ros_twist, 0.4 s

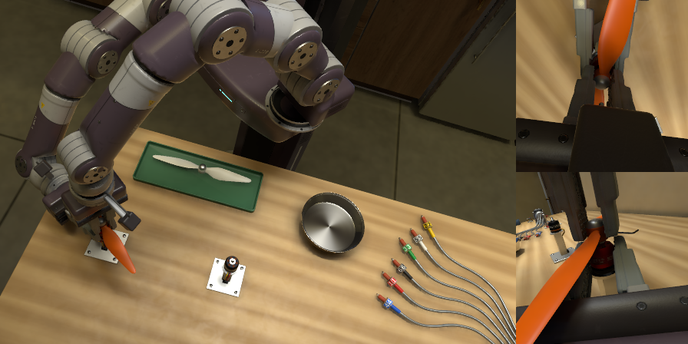R 499 166 935, -18 97 13, 98 19 -1, 28. L 499 169 969, 1 0 -100, -100 -5 -1, 19. Base. Camera 601 551 1795, -44 -32 -84, -79 59 18

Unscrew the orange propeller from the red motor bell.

right_twist: {linear: {x: 0.000, y: 0.000, z: 0.000}, angular: {x: 0.00, y: 0.00, z: 0.00}}
right_gripper: {position: 0.000}
left_twist: {linear: {x: -0.001, y: 0.000, z: 0.000}, angular: {x: -0.03, y: -0.01, z: 2.08}}
left_gripper: {position: 0.000}
cmd_vel: {linear: {x: 0.000, y: 0.000}, angular: {z: 0.000}}
